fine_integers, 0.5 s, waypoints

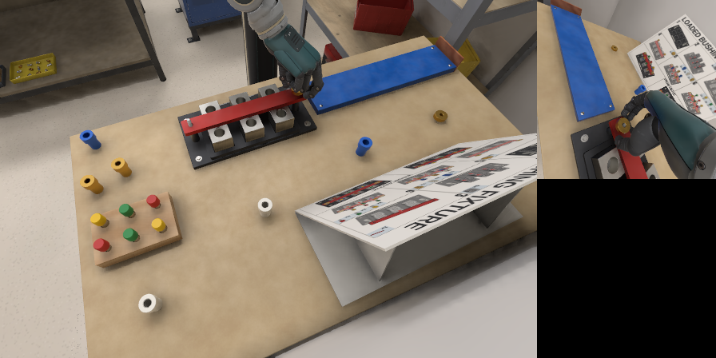R 511 -143 931, 0 0 -100, 75 66 0, 37, tips 15 21 125, 24 72 125, 6 73 126, -10 40 66, -22 40 59. Base. Camera 920 -376 1386, -43 17 -89, 37 93 0
51141,-14250,93103,12950,28599,-3,3683,1469,2069,12455,2353,7241,12537,612,7263,12550,-1018,4000,6600,-2170,3950,5920,0,0,0

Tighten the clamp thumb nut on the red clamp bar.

51240,-14192,93097,3708,31161,69,3693,1483,2077,12457,2344,7286,12534,610,7221,12547,-1033,4097,6452,-2119,3959,5903,-26,41,4
